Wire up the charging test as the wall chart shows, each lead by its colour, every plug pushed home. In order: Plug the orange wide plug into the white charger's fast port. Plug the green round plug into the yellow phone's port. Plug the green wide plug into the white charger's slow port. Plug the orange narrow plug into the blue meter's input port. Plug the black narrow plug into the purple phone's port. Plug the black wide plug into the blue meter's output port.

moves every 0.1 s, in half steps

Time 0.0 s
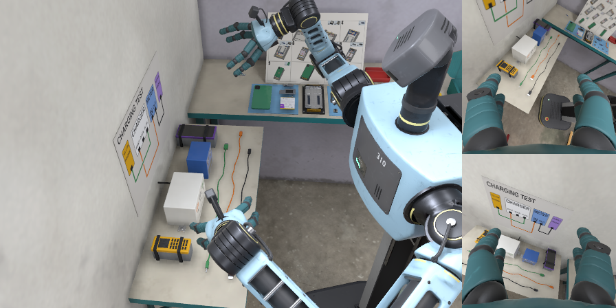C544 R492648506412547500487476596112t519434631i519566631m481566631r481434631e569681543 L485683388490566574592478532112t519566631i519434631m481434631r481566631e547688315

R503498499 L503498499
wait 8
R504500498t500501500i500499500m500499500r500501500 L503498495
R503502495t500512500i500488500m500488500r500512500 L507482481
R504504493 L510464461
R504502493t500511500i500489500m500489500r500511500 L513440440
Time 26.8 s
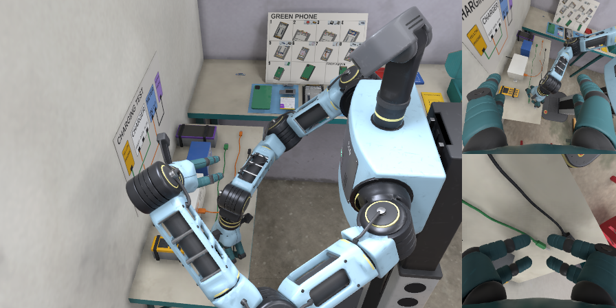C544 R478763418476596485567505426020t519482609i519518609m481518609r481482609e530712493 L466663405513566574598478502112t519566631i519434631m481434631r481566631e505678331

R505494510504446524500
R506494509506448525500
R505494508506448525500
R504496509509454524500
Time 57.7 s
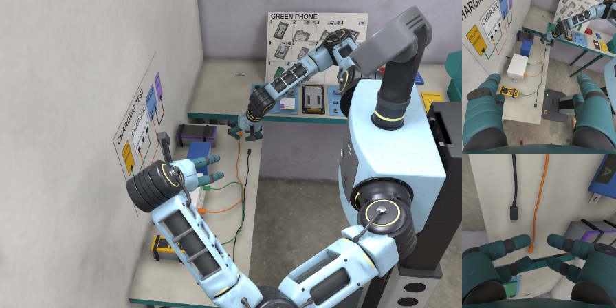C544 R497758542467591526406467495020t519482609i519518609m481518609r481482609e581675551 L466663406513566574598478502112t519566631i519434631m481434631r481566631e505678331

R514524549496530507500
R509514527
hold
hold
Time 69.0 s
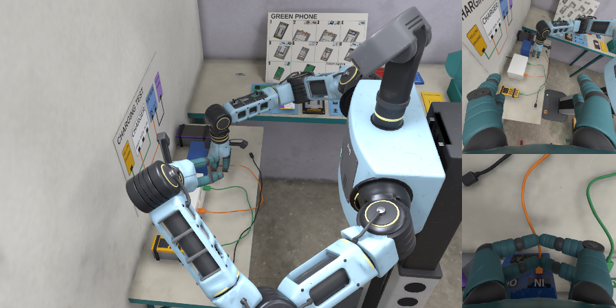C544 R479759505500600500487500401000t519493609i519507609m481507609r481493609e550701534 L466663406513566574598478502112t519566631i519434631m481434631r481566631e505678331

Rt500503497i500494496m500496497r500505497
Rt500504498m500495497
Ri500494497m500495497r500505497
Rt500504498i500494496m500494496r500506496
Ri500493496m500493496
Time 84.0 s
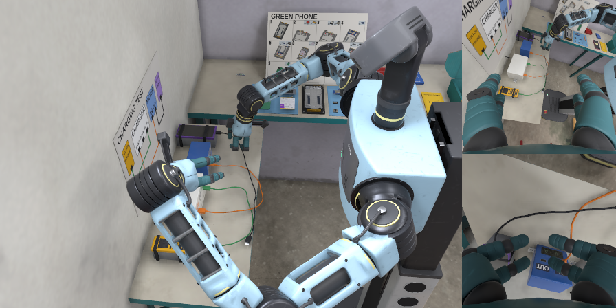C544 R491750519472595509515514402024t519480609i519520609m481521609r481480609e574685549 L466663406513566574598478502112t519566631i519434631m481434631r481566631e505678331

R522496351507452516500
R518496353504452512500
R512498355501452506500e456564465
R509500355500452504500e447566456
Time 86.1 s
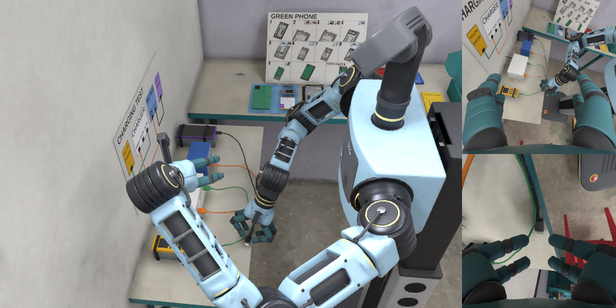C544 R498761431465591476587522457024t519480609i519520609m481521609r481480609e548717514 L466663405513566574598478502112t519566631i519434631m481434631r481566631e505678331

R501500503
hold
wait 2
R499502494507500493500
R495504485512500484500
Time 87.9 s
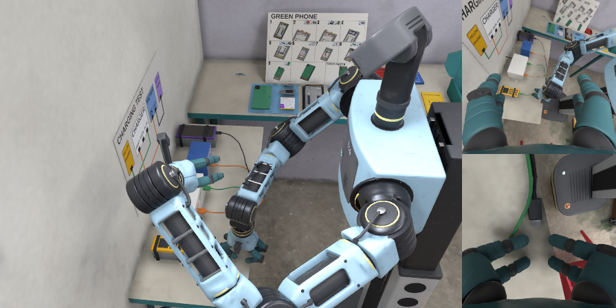C544 R494771422500600500593500462024t519480609i519520609m481521609r481480609e532715488 L466663405513566574598478502112t519566631i519434631m481434631r481566631e505677331

R508500533
R509500539
R514500542
R516500543
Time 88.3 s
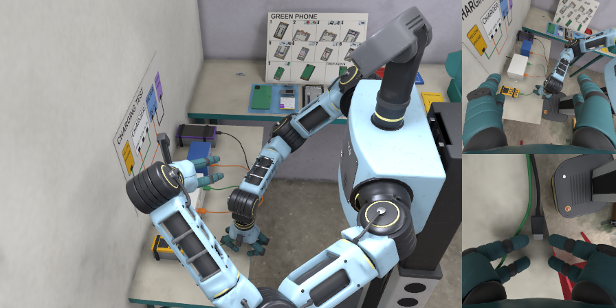C544 R496771428499600500593501462024t519480609i519520609m481521609r481480609e534716494 L466663405513566574598478502112t519566631i519434631m481434631r481566631e505678331

R519498542
R519498542
R520500540
R516500538
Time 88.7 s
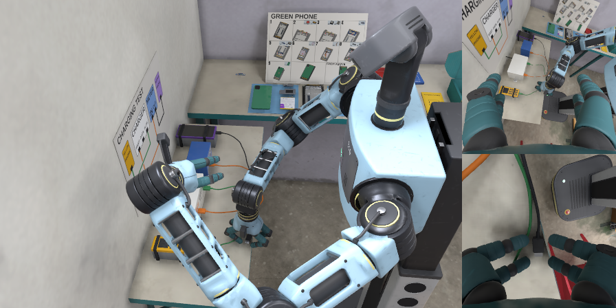C544 R499771435499600500593501462024t519480609i519520609m481521609r481480609e537716501 L466663405513566574598478502112t519566631i519434631m481434631r481566631e505678331

R515500533
R512500526
R510500518
R506500513
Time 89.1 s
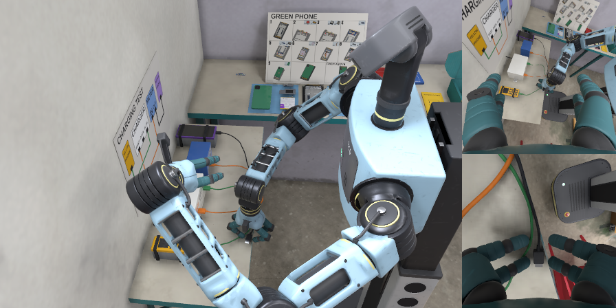C544 R500771440499600500593501462024t519480609i519520609m481521609r481480609e539716505 L466663405513566574598478502112t519566631i519434631m481434631r481566631e505678331

R505498508
hold
hold
R502500501
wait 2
R503498507
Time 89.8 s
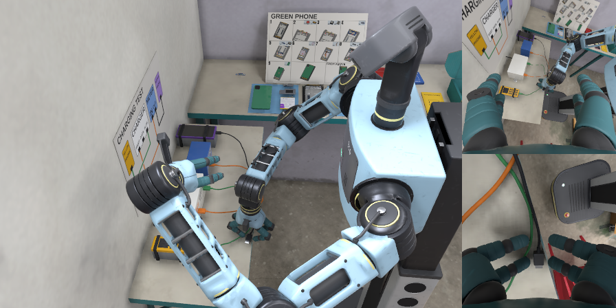C544 R501771440500600500593500462024t519480609i519520609m481521609r481480609e539716506 L466663405513566574598478502112t519566631i519434631m481434631r481566631e505678331

R504498509
R504498509
hold
hold
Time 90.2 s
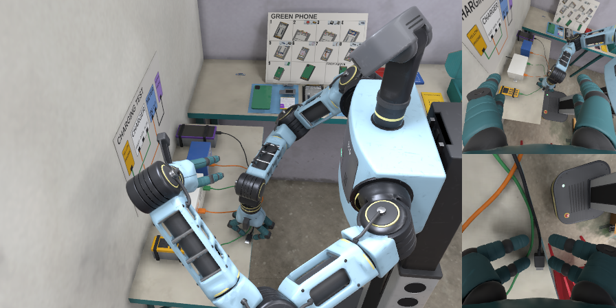C544 R501771441500600500593500462024t519480609i519520609m481521609r481480609e540716507 L466663405513566574598478502112t519566631i519434631m481434631r481566631e505678331

hold
Rt500505500i500495500m500495500r500505500
hold
Rt500505500i500495500m500495500
Rt500505500i500495500m500495500r500505500
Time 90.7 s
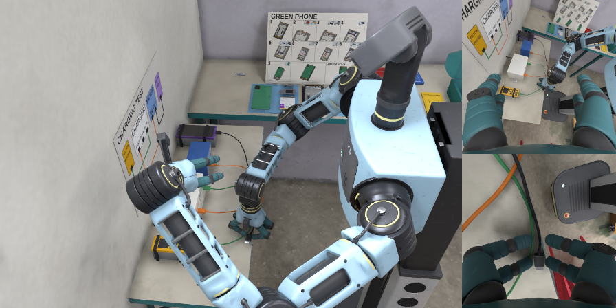C544 R501771441500600500593501462014t519485609i519515609m481516609r481484609e540716507 L466663405513566574598478502112t519566631i519434631m481434631r481566631e505678331

Rt500505500i500495500m500495500r500505500
Rt500505500i500495500m500495500r500505500
Rt500505500i500495500m500500499r500499500
Rt500505500i500495500m500501500r500499500
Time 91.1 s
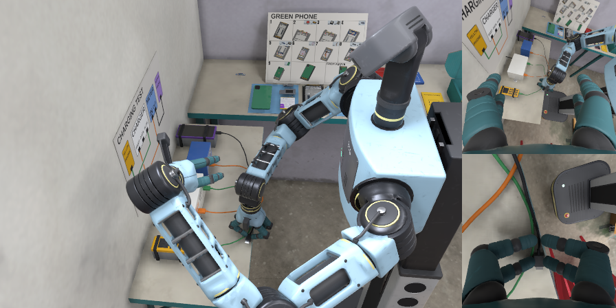C544 R501770441500600500593501462002t519491609i519509609m481514609r481486609e540716507 L466663405513566574598478502112t519566631i519434631m481434631r481566631e505678331

Rt500505500i500495500
Rt500505500i500495500
Rt500505500i500495500
Rt500505500i500494499
Rt500505499i500493499
Rt500503497i500495496m500496498r500504498
Rt500504496i500493494m500494497r500506497
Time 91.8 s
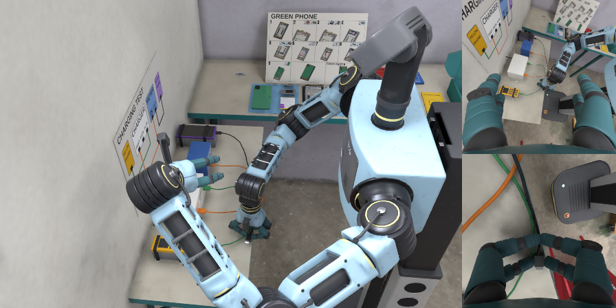C544 R501770441500600500593501462000t519496611i519507613m481514609r481486609e540716507 L466663405513566574598478502112t519566631i519434631m481434631r481566631e505678331

hold
Rt500505496
hold
Ri500493494
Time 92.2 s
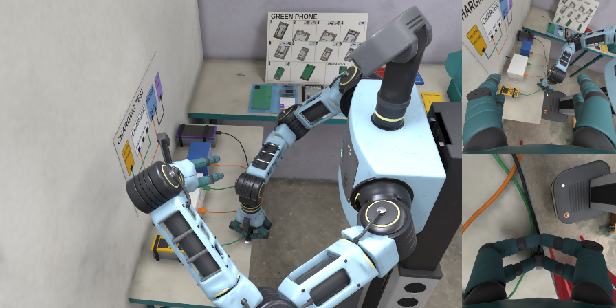C544 R501770441500600500593501462000t519496610i519507611m481511608r481489608e540716507 L466663405513566574598478502112t519566631i519434631m481434631r481566631e505678331

R503494502500502500500t500505496i500492494m500496498r500504498
R504480505499506502500t500506496i500491494
R503464511497514505500i500491493m500495497r500505497
R500452519495522511500t500506495i500490492m500494496r500506496
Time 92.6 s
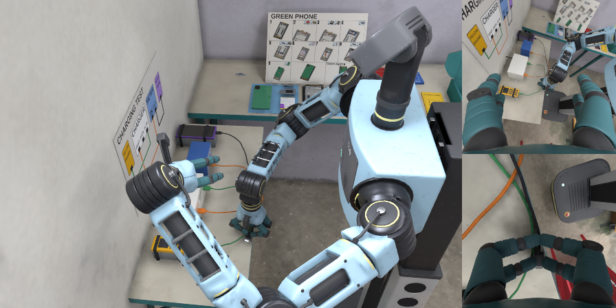C544 R501767442498600500591501459000t519496610i519506611m481511608r481489608e540715508 L466663405513566574598478502112t519566631i519434631m481434631r481566631e505678331

R498450529491532518500t500507495
R497454538488538523500i500489492m500493496r500507496
R495460546485542528500t500507494i500488491m500493495r500508495
R495466551482544529500i500488490m500492494e557498556
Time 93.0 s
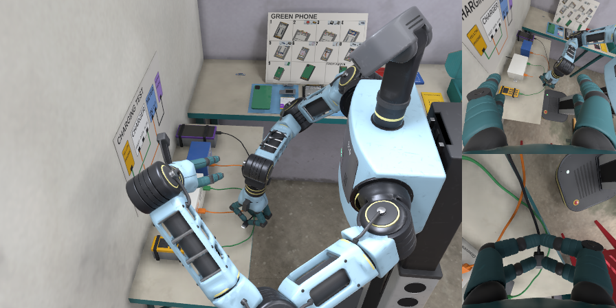C544 R500759447485599495580509440000t519496610i519506611m481511608r481489608e545714517 L466663405513566574598478502112t519566631i519434631m481434631r481566631e505678331

R494470560483544527500t500508494i500487490m500491494r500509494
R490474569484546523500
R487478581486548519500
R487484593486552515500i500488490m500492494
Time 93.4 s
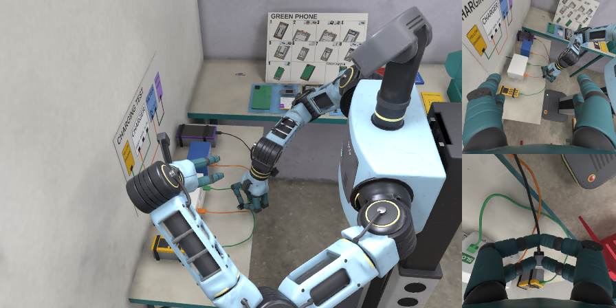C544 R498754459469595491559512420000t519496610i519506611m481511608r481489608e556712527 L466663406513566574598478502112t519566631i519434631m481434631r481566631e505678331

R485488604488552512500r500508494
R484492613492554509500
R481496618495554504500
R482500621496552500500
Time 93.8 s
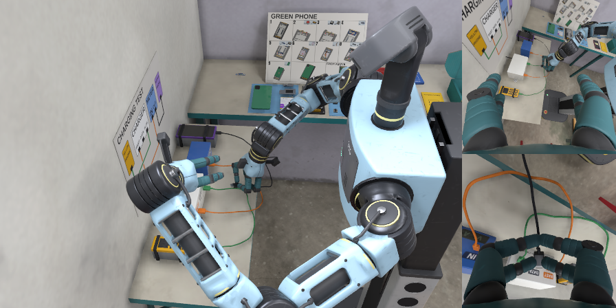C544 R494753478462592497529509405000t519496610i519506611m481511608r481489608e566705537 L466663406513566574598478502112t519566631i519434631m481434631r481566631e505678331

R481502622495550492500
R480506624495548485500
R479510618494542475500
R479516607492534464500
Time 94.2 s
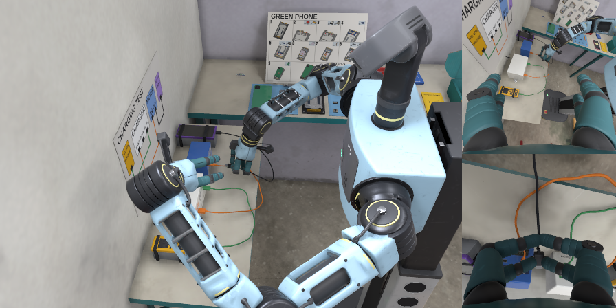C544 R491754500469595504501505400000t519496610i519506611m481511608r481489608e570699542 L466663406513566574598478502112t519566631i519434631m481434631r481566631e505678331

R478516590492526460500
R477516571492518460500
R477514552493512465500
R475512536495508474500
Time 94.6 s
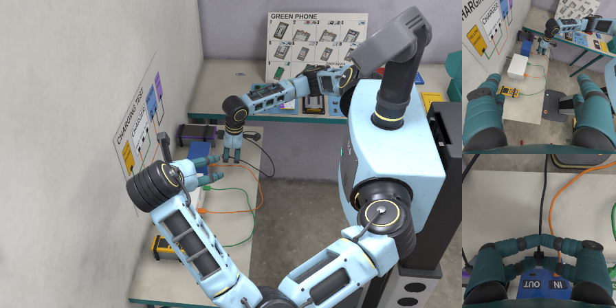C544 R487757514493600501489500401000t519496610i519506611m481511608r481489608e563700540 L466663406513566574598478502112t519566631i519434631m481434631r481566631e505678331

R479510522498506485500
hold
hold
hold
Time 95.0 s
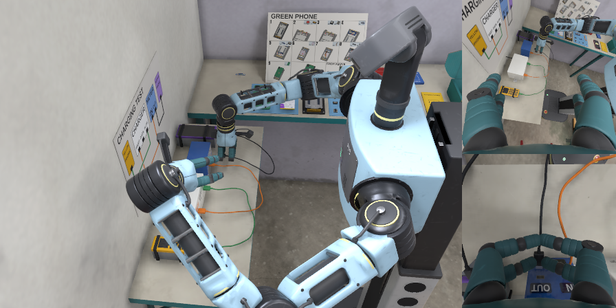C544 R484759516500600500486500401000t519496610i519506611m481511608r481489608e558701538 L466663406513566574598478502112t519566631i519434631m481434631r481566631e505678331

hold
hold
R493498500t500511491i500483485m500487489r500514489
R484498499t500515485i500478475m500481481r500519481
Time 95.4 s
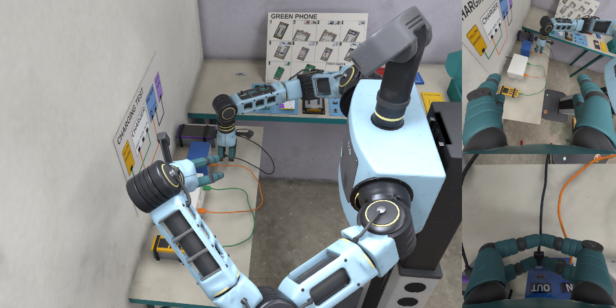C544 R484759516500600500486500401000t519496609i519506610m481511608r481489608e558701538 L466663406513566574598478502112t519566631i519434631m481434631r481566631e505678331

R481498500i500477475m500480480r500520480
R483498501
R487498502
R488498500
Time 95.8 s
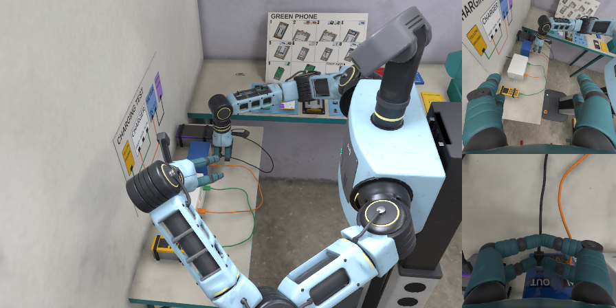C544 R481759517500600500486500401000t519497608i519506610m481511608r481489608e555702536 L466663406513566574598478502112t519566631i519434631m481434631r481566631e505678331

R490498501
R493498500
R493498500
R493500500
